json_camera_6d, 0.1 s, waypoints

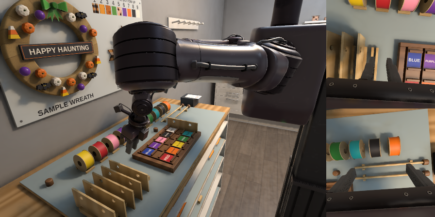R 47 -127 1168, -29 80 52, 50 -34 80, 110. L -123 154 707, -26 82 51, 50 -34 80, 24. Base. Camera 527, -3 -93 -37
{"right": {"position": [0.047, -0.127, 1.168], "rotation": [-0.817, -0.490, 0.304, 0.498, -0.336, 0.799], "gripper": 0.110}, "left": {"position": [-0.123, 0.154, 0.707], "rotation": [-0.827, -0.462, 0.321, 0.499, -0.339, 0.798], "gripper": 0.024}, "base": [0.000, 0.000, 0.000]}

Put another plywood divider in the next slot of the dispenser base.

{"right": {"position": [0.047, -0.127, 1.168], "rotation": [-0.815, -0.492, 0.307, 0.501, -0.334, 0.798], "gripper": 0.110}, "left": {"position": [-0.155, 0.177, 0.662], "rotation": [-0.827, -0.461, 0.321, 0.498, -0.336, 0.800], "gripper": 0.024}, "base": [0.000, 0.000, 0.000]}
